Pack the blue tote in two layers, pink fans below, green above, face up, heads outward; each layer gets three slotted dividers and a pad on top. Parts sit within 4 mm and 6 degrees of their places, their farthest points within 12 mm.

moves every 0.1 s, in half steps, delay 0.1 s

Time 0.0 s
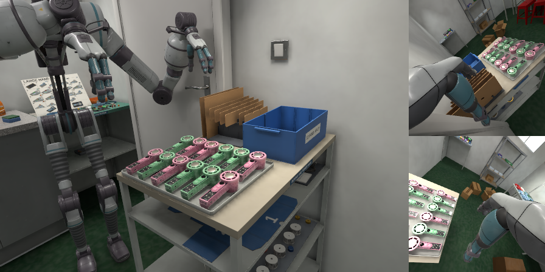C519 R421524437500600500556500417119t521486652i530630654m506630655e297492424 L489524566500600499444501583119t521513652i530370654m506370654e432560637

hold
Li499500500m500502500
Li497500500m500524498
Li494500500m500554482
Li493500499m502565454
Lm503546449
Lm502519465
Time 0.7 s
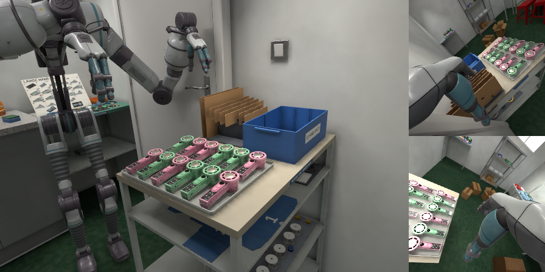C519 R421524437500600500556500417119t521486652i530630654m506630655e297492424 L489524566500600499444501583094t521514652i524372654m506427633e432560637

hold
Lm500502492
Lm500500494
Re503518505
Re509546512
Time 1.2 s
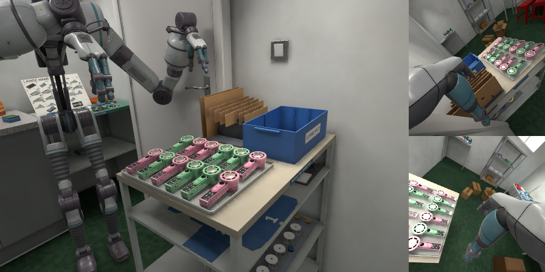C519 R421524437500600500556500417119t521486652i530630654m506630655e297492424 L489524566500600499444501583083t521514652i522374654m508446594e432560637

Re512566518
Re516570523
Re518568524
Re521564528
R500502502e521566530
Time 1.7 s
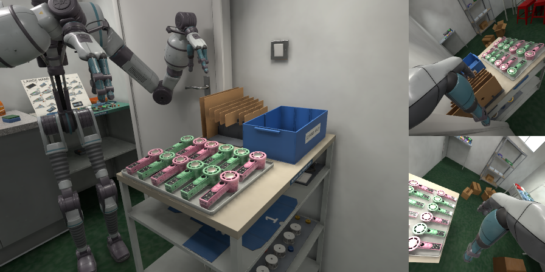C519 R421523437501600501556500417119t521486652i530630654m506630655e300508429 L489524566501600499444501583083t521514652i522374654m508445593e432560637

Re524562533
Re525562535
Re522554534
hold
hold
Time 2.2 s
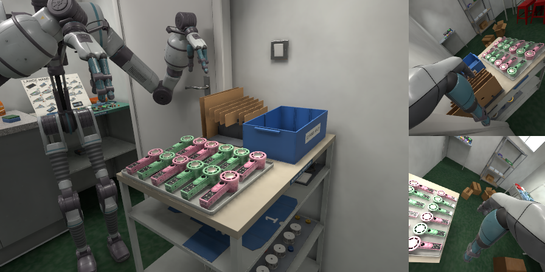C519 R421524437501600501556500417119t521486652i530630654m506630655e306525438 L489524566500600499444501583083t521514652i522374654m508445593e432560637

hold
hold
R496510509504506493500 L500498500t500497501i500503501e503494512
R492520518513514485500 L500496500t500494501i500507500e503488522
R483532531519522475500 Lt500491501i500510500e502490516
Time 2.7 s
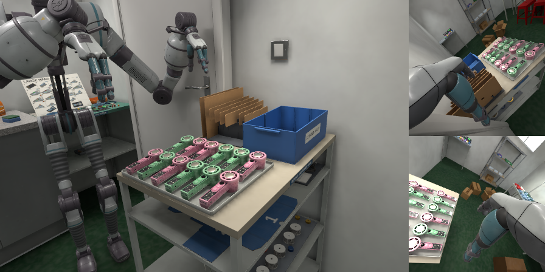C519 R420524438503600502554500416119t521486652i530630654m506630655e306527439 L489524566500600499444501583082t521513652i522375654m508445593e432560638

R476536539523530468500e460586549 Lt500490500i500510499
R469548542529534464500 Lt500490500i500509500
R463550544533536465500 Lt500490500i500509500
R456550541535538467500 Lt500490500i500510500
R452552540536540469500 Lt500489500i500511500
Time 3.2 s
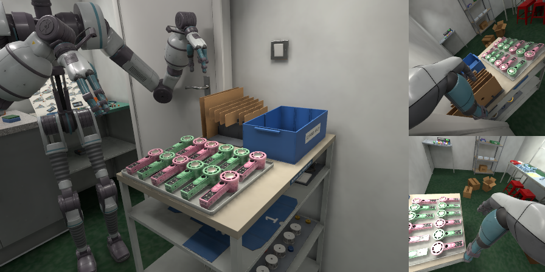C519 R415534449534592520530509405119t521486652i530630654m506630655e294549453 L489524566500600499445501583058t522498653i522392655m508445593e433558640

R445556538537542473500 Lt500489500i500511500
R438558535538542477500e431578597 Lt500489500i500511500
R432562533540542480500e428570602 Lt500489500i501510500
R427568532541542482500e426566612 Lt500490500i501510500
R423574533540542486500e426558620 Lt500490500i500505500
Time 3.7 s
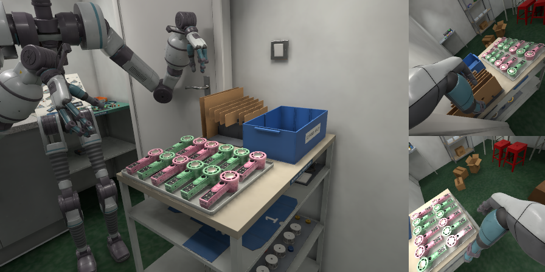C519 R400548459565570529499540408119t521486652i530630654m506630655e276572479 L489524566500600499445501583033t522481653i522409655m508445593e433558640

R420578535541542490500e427548624 Lt500495500i499500500
R420578535540542495500e431536623 Lt501494499i501509499m500500499
R420580535536538497500 Lt500501500i500501500m500500501
R421576537535536500500 Lt500498500i500501500m500500501
R421578539534534504500 Lt500496499i500504499m501500500
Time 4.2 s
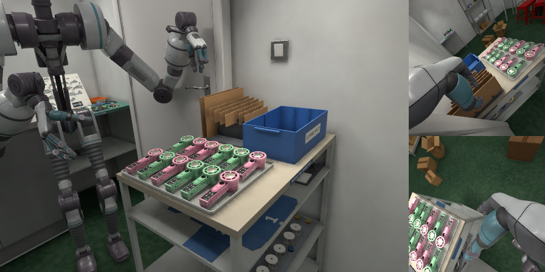C519 R379568467582553523473571435119t521486652i530630654m506630655e255584512 L489523566500600499444501583018t522471653i523418654m508446592e433558640

R423576541532532507500e446500603 Lt501483497i502516496m500500496
R424574543530528507500e447494597 Lt500499500i500498500m500500499
R422572545531528509500e451488596 Li499492502m500500501
R423572549529526510500e455484595 Lt499507502
R426568551527526510500e458480592 Lm500500501
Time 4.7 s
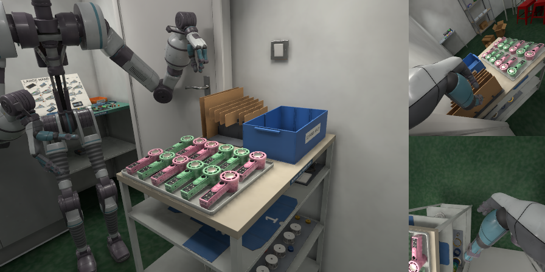C519 R358589478585551514455584471119t521486652i530630654m506630655e240584542 L489524566500600499445501583013t522466652i523419654m509446592e433559640

R424568553528524512500e462476589
R428558550527522510500e466474580
R433552549525520510500e470474571
R448542541519514510500e475478551
R466528529512510505500e470480521
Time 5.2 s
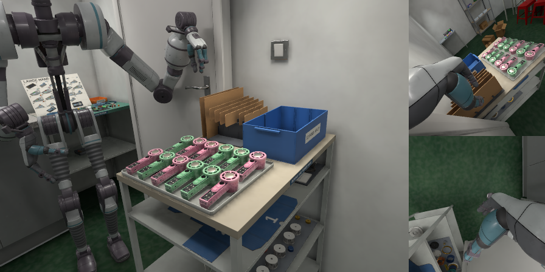C519 R338606492583555508445583503119t521486652i530630654m506630655e229577566 L489524566500600499445501583017t522469653i523416655m509446593e433559640

R481516515507506504500e474488502
R493506504
hold
hold
hold
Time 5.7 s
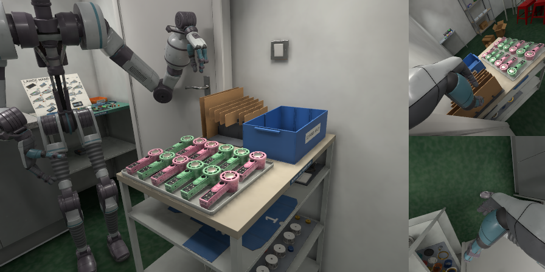C519 R333610496582557508442581511119t521486652i530630654m506630655e225574568 L489524566500600499445501583017t522469653i523416655m509446593e433558640

B501499501
B502498502
B503496504
B505494505
B507492507
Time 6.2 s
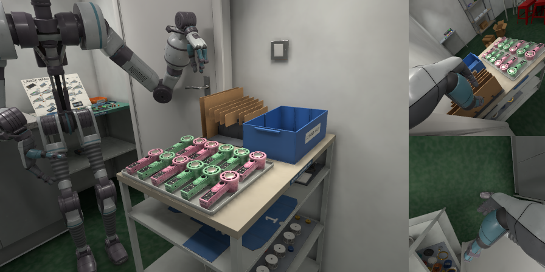C519 R333610495582557508442581511119t521486652i530630654m506630655e225574567 L489524566500600499444501583017t522469653i523416655m509446593e432558639

B508490509
B509489511
B511487512
B512485513
B513484514
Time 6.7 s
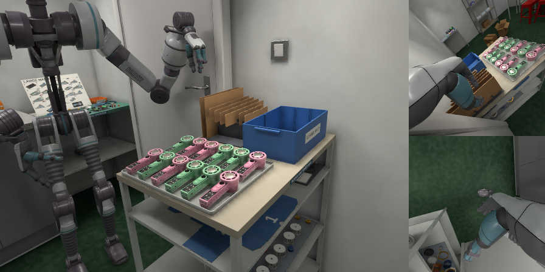C519 R334610489581557511442581508119t521486652i530630654m506630655e223574556 L487524565500600499441501581017t522469653i523416655m509446593e428558636

B515483516
B517481518
B518479519
B519478520
B520477522
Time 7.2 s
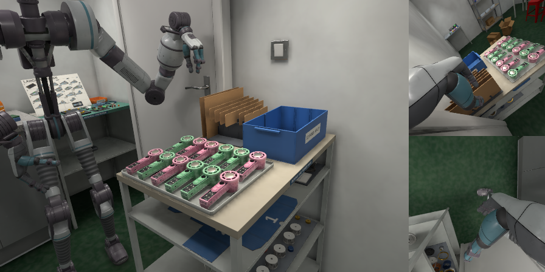C519 R336610477580557516441581505119t521486652i530630654m506630655e221574538 L484524563500600499436501577017t522469653i523416655m509446593e420558631

B521475523
B522473524
B523472526
B525472527
B526470528
